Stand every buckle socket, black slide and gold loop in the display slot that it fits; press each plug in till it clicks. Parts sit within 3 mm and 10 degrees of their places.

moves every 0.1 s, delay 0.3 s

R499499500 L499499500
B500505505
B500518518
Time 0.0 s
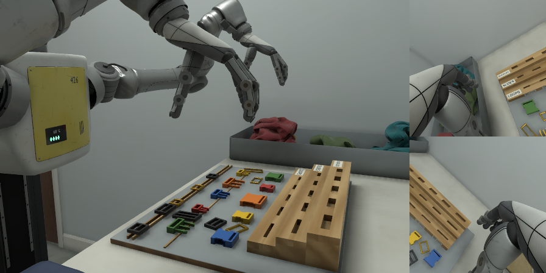C512 R505523389500600500597500477104t509490633i525612635m507613635r489613631e439505325 L544515515500600500403500523104t509510633i525388635m506387635r489387631e487513588

B500534533
B499546546
B498552552
B498551550
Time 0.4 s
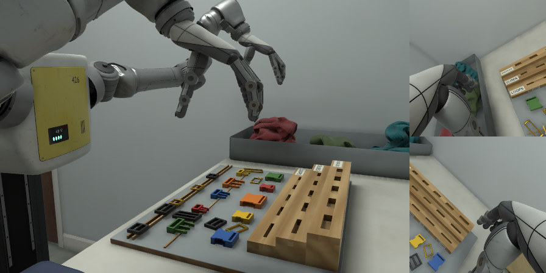C512 R508523396500600501598500481104t509490633i525612635m507613635r489613631e443505329 L543514523500600501402500520104t509510633i525388635m506387635r489387631e485513593

B499542541
B500527527
hold
hold
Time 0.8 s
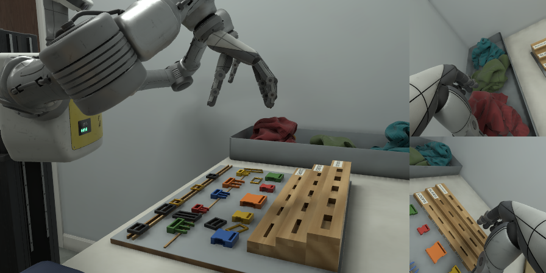C512 R521523439500600500600500495104t509490633i525612635m507613635r489613631e466505360 L538516570500600499400500505104t509510633i525388635m506387635r489387631e470513627

hold
hold
hold
hold
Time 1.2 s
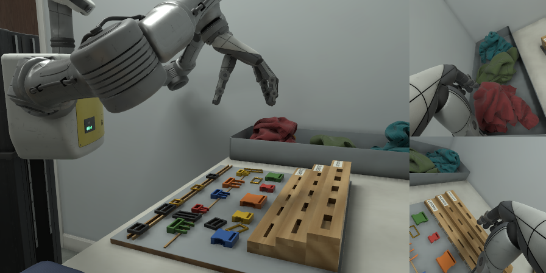C512 R523523445500600500600500498104t509490633i525612635m506613635r489613631e472505370 L536515576500600500400500502104t509510633i525388635m506387635r489387631e465513637

hold
hold
hold
hold
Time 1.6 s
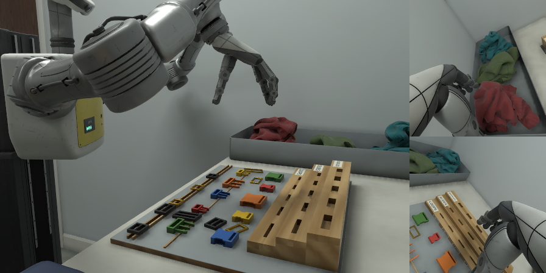C512 R523523447500600500600500498104t509490633i525612635m507613635r489613631e472505370 L535515578500600500400500502104t509510633i525388635m506387635r489387631e464513637

hold
Ri499500500m500497500
Ri497500500m499479497r499486501
Ri494500500m499449481r499458493
Ri493500499m500441454r500435464
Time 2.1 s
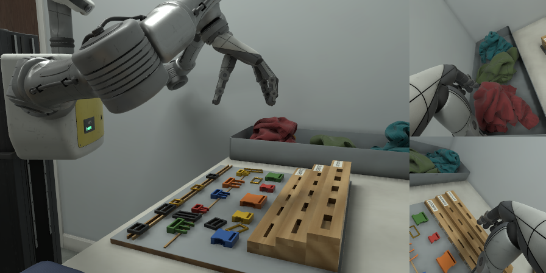C512 R523523446500600500600500498104t509490633i525612635m507613635r489613631e472505370 L536515578500600500400500502104t509510633i525388635m506387635r489387631e464513637

Rm501459451r501448445
Rm501485466r502474453
hold
Rm500500496r501499493
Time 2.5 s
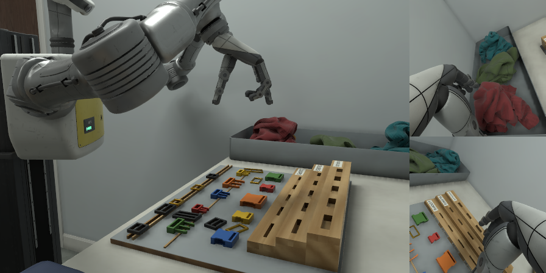C512 R523523446500600500600500498077t509490633i518612634m505553603r488555611e472505370 L536515577500600500400500502104t509510633i525388635m506387635r489387631e464513637

Rr500501495
Rr500501496
hold
hold
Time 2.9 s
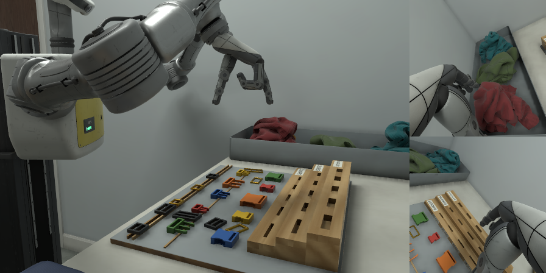C512 R523523446500600500600500498074t509490633i517612634m506547581r490543575e472505370 L536515577500600500400500502104t509510633i525388635m506387635r489387631e464513637

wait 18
R496501513502510500500t501505501i500492502e509488510
R492502529505520501500t501508501i499488502e519476522
R490497544510527503500t502510500i500486501e524463533
R490492553516531504500t502510500i500489500e524458540
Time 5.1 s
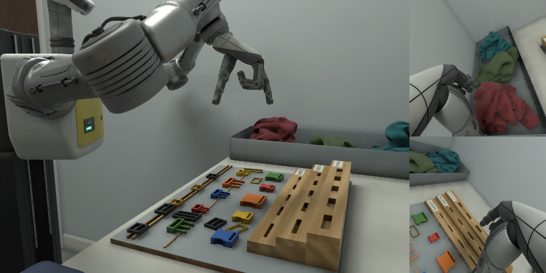C512 R523523446500600500600500498074t509490633i517612634m506547581r489544571e472505370 L536515577500600500400500502104t509510633i525388635m506387635r489387631e464513637

R490490555519533506500t502510500i500497500e520456541
R489493554520534509500t501504500i500498500e515458541
R490498551519536511500t500501500e514465543
R490504548516539512500t500509500i500488500m500500498r500500499e516476545
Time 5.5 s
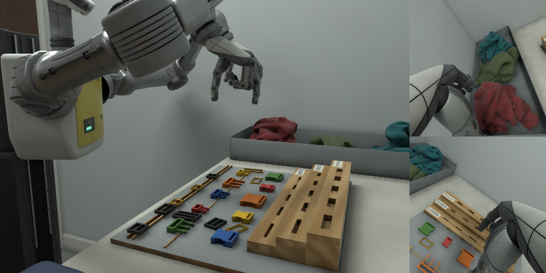C512 R520522463498599515593507463055t510501634i517597636m506547581r489544571e481491383 L536515578500600500400500502104t509510633i525388635m506387635r489387631e464513637

R491514542511541512500t500501500i499500500m500499500r500499500e518486547
R491524534505543511500t500509500i500492500m500500499r500500499e518492549
R491534523497544508500t500497500i500505500m500500501r500500501e516494551
R490540513491542505500e512494551
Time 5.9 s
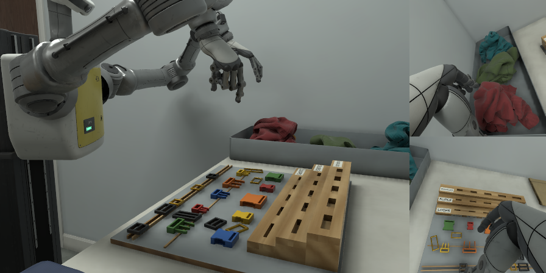C512 R515522487499591541559533427048t511507634i517593636m506547580r489544571e487476401 L535515578500600500400500502104t509510633i525388635m506387635r489387631e464513637

R492536504489534502500e509499542
R494526498490523500500e505498531
R496513496494512500500
R497504497
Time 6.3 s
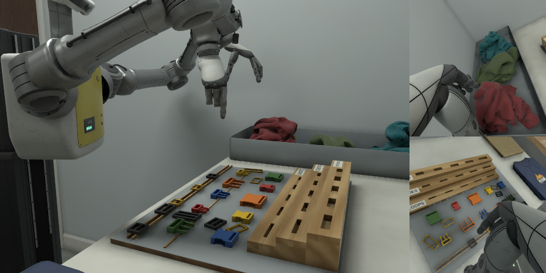C512 R512535498513593535501535406045t512509634i516592636m506547580r489543572e493472422 L536515578500600500400500502104t509510633i525388635m506387635r489387631e464513637

R498500498500500500500
R499499499
hold
hold
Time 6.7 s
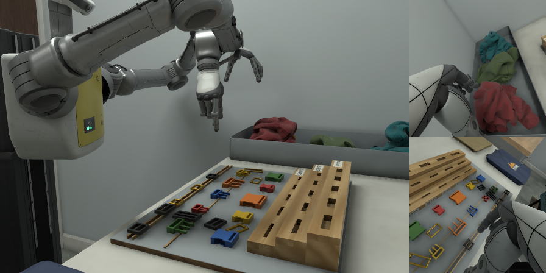C512 R511543497519596522480526406047t512508634i516594636m506547580r489543572e494471430 L536515578500600500400500502104t509510633i525388635m506387635r489387631e464513637

hold
R498498499
hold
hold
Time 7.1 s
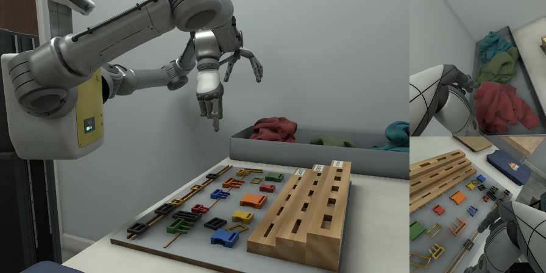C512 R511543497519596522480526405047t512508634i516594636m506547580r489543572e494471430 L536515578500600500400500502104t509510633i525388635m506387635r489387631e464513637

hold
R500500499494490500500t500502500i500498500e496489512
R502501500489479500500t501503500i500497500e494483522
R506502501484469501500e491478530
R510504500480462501500t500499500i500501500e491481531
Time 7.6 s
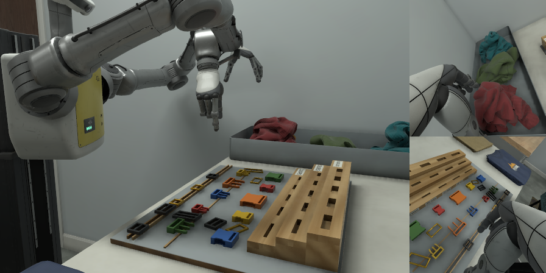C512 R511542497519596522480526405047t512508634i516594636m506547580r489543572e494471430 L536515578500600500400500502104t509510633i525388635m506387635r489387631e464513637

R515507499478459501500t501512499i501487499m500500498r500500498e494489528
R518511498478459500500t500499500i500500499m501500500r500500499e497496522
R521513497479460500500t500502500i500498500e499499517
R523515497479460500500t499496500i499505500m500500501r500500501e500500512
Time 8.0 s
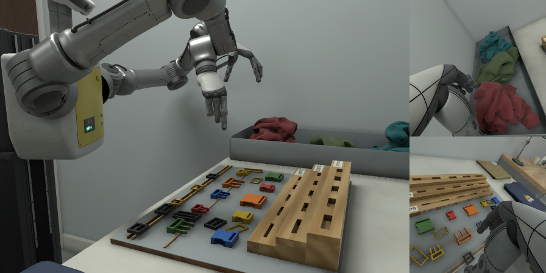C512 R513544496512599507521504402044t512510634i516592636m506547580r489543572e490462441 L535515578500600500400500502104t509510633i525388635m506387635r489387631e464513637

R524517497479460501500e501501508
R525518497479460501500i500501500e502504502
R525520497480460500500e505508495
R525521496480460500500
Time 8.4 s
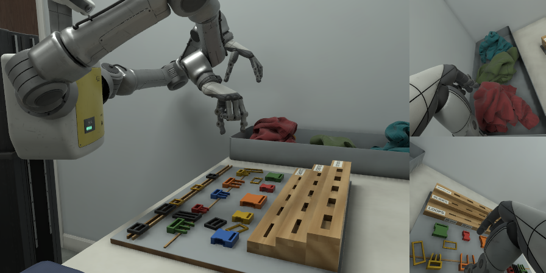C512 R523550495514597483572478434040t512512634i516589636m507547580r489543571e489461448 L536515578500600500400500502104t509510633i525388635m506387635r489387631e464513637

R524522495480460501500
R522522495480459501500
R519523495480459501500
R517523495480459501500
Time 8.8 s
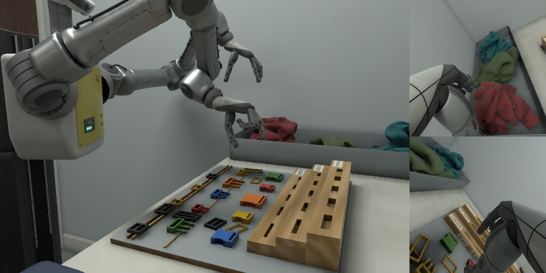C512 R534558493528589465594467493041t512511634i516590635m507547580r489543571e490463448 L536515578500600500400500502104t509510633i525388635m506387635r489387631e464513637

R514523496480459501500
R510522496481460501500
R506519496485468501500
R502516496490478501500e505511483
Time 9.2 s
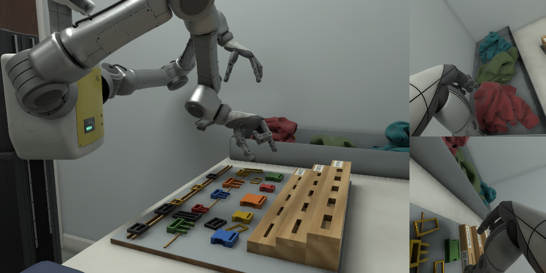C512 R544567492549578462580477555041t512511634i516590635m507547580r489543571e491464444 L536515578500600500400500502104t509510633i525388635m506387635r489387631e464513637

R500509498495489501500e505511484
Re503507491
hold
hold
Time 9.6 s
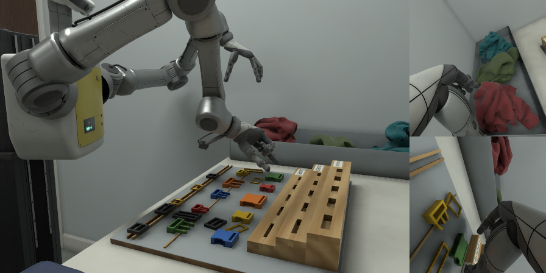C512 R548575491564571471546495589041t512511634i516590635m507547580r489543572e492465438 L535515578500600500400500502104t509510633i525388635m506387635r489387631e464513637

R499508499e507514492
R500516498501499500500e511525486
R500517497e509522489
R500512498e506516496
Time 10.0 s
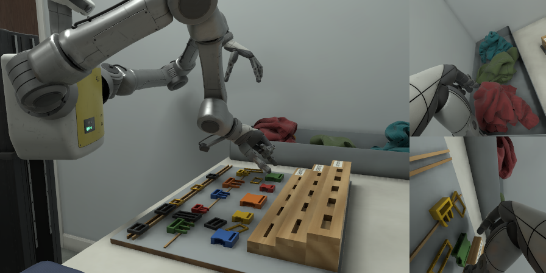C512 R548576491565571472543496590041t512511634i516590635m507547580r489543571e492467436 L535515578500600500400500502104t509510633i525388635m506387635r489387631e464513637

hold
R498500500
hold
R499500499
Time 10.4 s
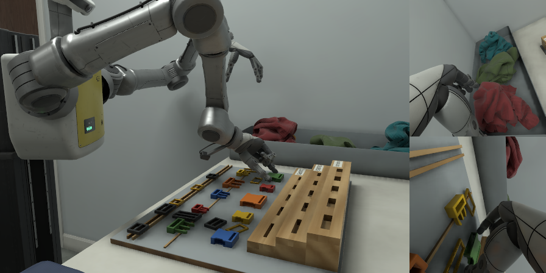C512 R549582491565571473543495590041t512511634i516590635m507547580r489543572e495474432 L536515577500600500400500502104t509510633i525388635m506387635r489387631e464513637

hold
hold
Rt500502500i500497500
Rt501504500i500495500
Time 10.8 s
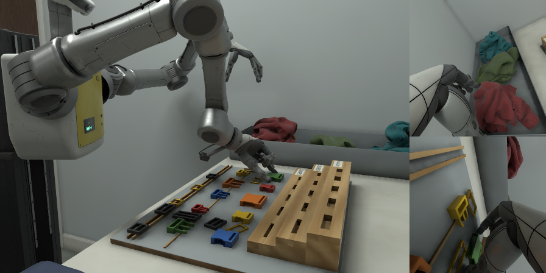C512 R548582491565571473542495590041t512511634i516590635m507547580r489543571e496475432 L535515578500600500400500502104t509510633i525388635m506387635r489387631e464513637

Ri500495500
Ri500495500
Ri500495500
Ri500495500
Rt501503500i500495500
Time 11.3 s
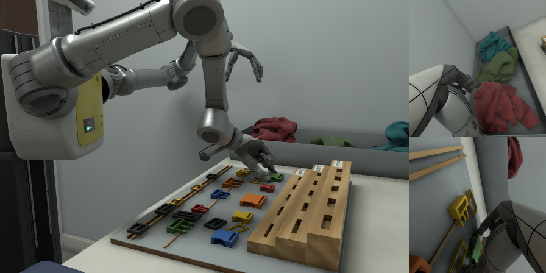C512 R548582491565571473542495590038t512512634i516585635m507547580r489543571e496475432 L536515578500600500400500502104t509510633i525388635m506387635r489387631e464513637

Ri500495500
Rt501504500i500495500
Rt501504500i500494500
Rt501505500i500494500
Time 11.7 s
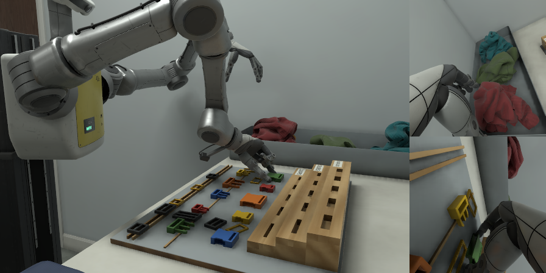C512 R548582491565571473542496590035t512513634i516580636m507547580r489543572e496475432 L536515578500600500400500502104t509510633i525388635m506387635r489387631e464513637

Rt501505500i500494499
Rt500505500
Rt501513499i502488497m500500497r500500497
Rt501521497i502482495
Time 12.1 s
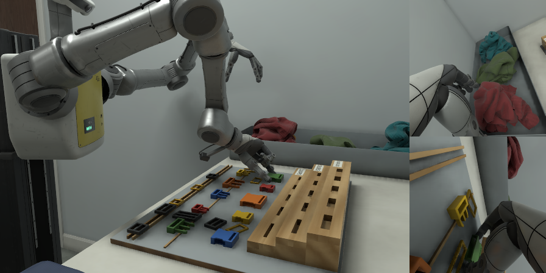C512 R548582491565571473542495590031t513515634i516576636m507547580r489543572e496475432 L536515578500600500400500502104t509510633i525388635m506387635r489387631e464513637

Rt502522496i503481494m500500496r500500497
R500492497t502523496i503480494m500500497r500500497
R501478493501501500500t502522496m500500497r500500497
R503468487503510504500t501518497i501484496m500500497r500500497
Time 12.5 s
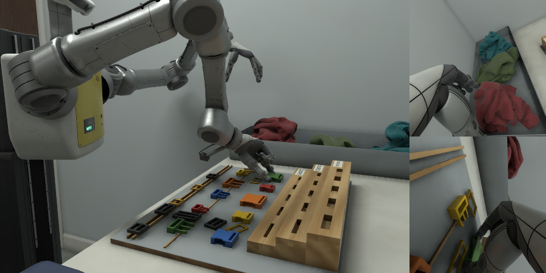C512 R548582491565571473542495590028t513516634i517573635m507547578r489544569e496475432 L535515578500600500400500502104t509510633i525388635m506387635r489387631e464513637

R504468482506525510500t501512499i500490498m500500497r500500497
R506472478510535514500t500511499i500490498m500500497r500501497
R507474475513538514500t501513498i502487497m500500497r500501497
R508476470516538512500t501515498i502485496m500500497r500501497
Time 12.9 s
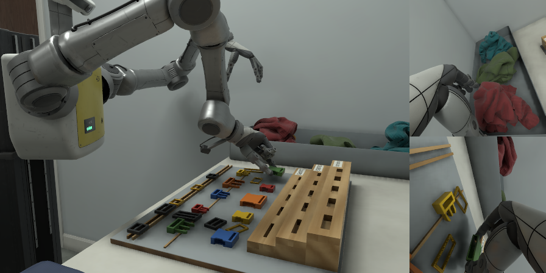C512 R549575488562573471547495588027t513517634i517572635m507547574r489544566e492468430 L536515578500600500400500502104t509510633i525388635m506387635r489387631e464513637

R509477464517538510500t501518497i502483495m500500497r500501498
R508479461518537508500t501519497i502481495m500501498
R507481459518537506500t502522496i503480494m500501498r500502499e493500471
R507483457518536503500t501519497i503482495
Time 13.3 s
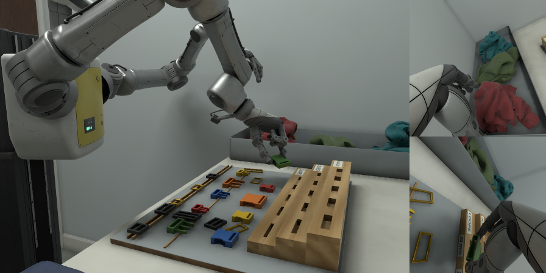C512 R551565478528588461586495552027t513517634i517573636m507547570r489545562e487459429 L536515578500600500400500502104t509510633i525388635m506387635r489387631e464513637

R506485457518536500500t501513498i502488497
R505487455517536497500t500510499i500491498
R505488455517536495500t500510499
R504490456516536493500t501512498i501488497
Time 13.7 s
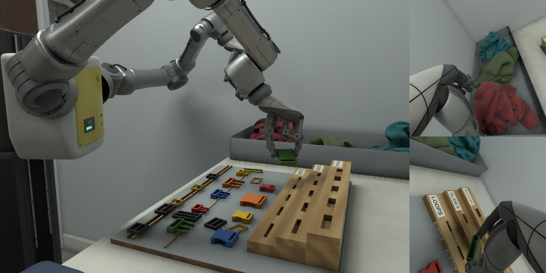C512 R554558462502598479600498499027t513518634i517573636m507548568r489547560e483458416 L536515578500600500400500502104t509510633i525388635m506387635r489387631e464513637

R503492456515536491500t501515498i502486497e491509474
R502495457513537488500t501517498i503484496e492509478
R502497459512537486500t501518497i503482495e495506486
R501498462510537485500t501520496i503480494
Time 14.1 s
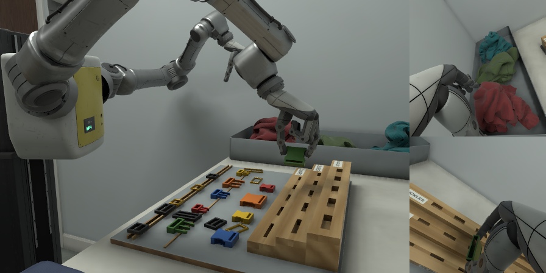C512 R557553444504600504585499448028t513517634i516573636m507548567r489547560e478459403 L536515578500600500400500502104t509510633i525388635m506387635r489387631e464513637

R500501466508538483500t501521496i502479494
R500504469505539482500t501521496e511512504
R501506473502539481500t501521496e518517509
R501510478499539481500t501521496
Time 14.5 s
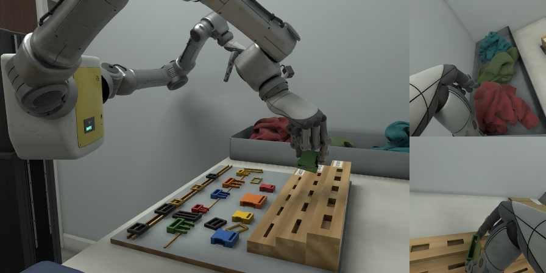C512 R559551427528595515546501411027t513518634i517573636m507548567r489547560e475461395 L536515577500600500400500502104t509510633i525388635m506387635r489387631e464513637

R501513484497539480500t501521496
R501515490496534483500t501521496
R500517494496523489500t501521496
R499514497497512494500t501521496
